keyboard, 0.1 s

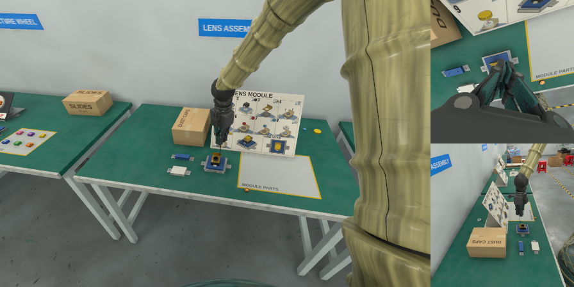R 27 525 639, 0 100 0, 75 0 -66, 2. Base. Camera 667, 0 65 76, 100 0 0

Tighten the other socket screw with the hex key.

> d1 s2 e12 x1
